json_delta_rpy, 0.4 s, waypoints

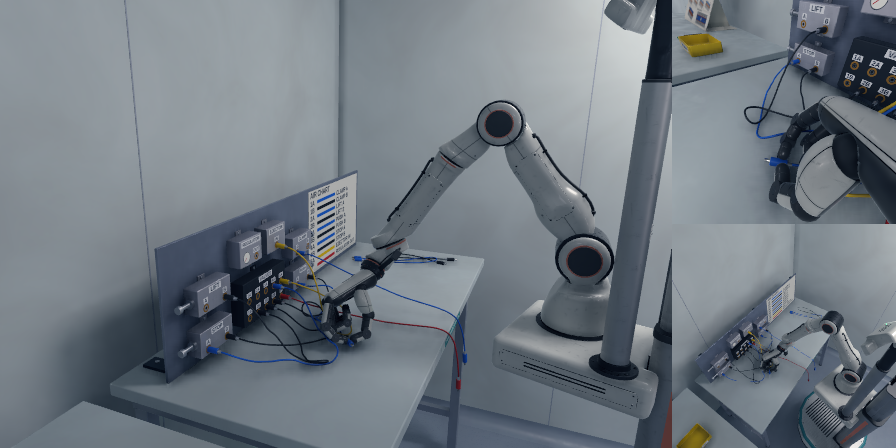R 484 334 858, -37 33 -87, 66 75 0, 0, tips 25 51 155, 31 78 157, 9 64 90, -14 61 80, -31 59 72. Base. Camera -225 1230 1471, 62 -74 -26, -77 -64 1

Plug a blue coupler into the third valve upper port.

{"arm": {"position": {"x": -26.4, "y": 22.3, "z": 26.1}, "rotation": {"roll": -4.1, "pitch": -7.9, "yaw": -11.4}, "thumb": {"thumb_x": 1.1, "thumb_y": 12.5, "thumb_z": -5.6}, "index": {"index_x": -2.2, "index_y": -12.3, "index_z": -6.3}, "middle": {"middle_x": 0.0, "middle_y": 0.5, "middle_z": -1.5}, "ring": {"ring_x": -0.2, "ring_y": 0.4, "ring_z": -0.3}, "little": {"little_x": 0.6, "little_y": 0.0, "little_z": 0.0}}}
